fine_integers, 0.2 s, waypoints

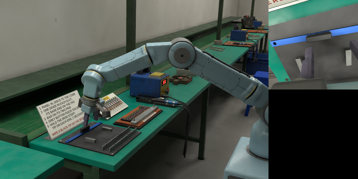R 713 269 50, 24 -1 -97, -1 -100 1, 62. Base. Camera -7 1282 546, 43 -86 -28, -89 -45 1
71301,26887,5028,31093,-191,3765,6207,0,0,0

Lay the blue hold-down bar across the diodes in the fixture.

71662,28339,4981,31100,-186,3967,6210,2,-20,-1
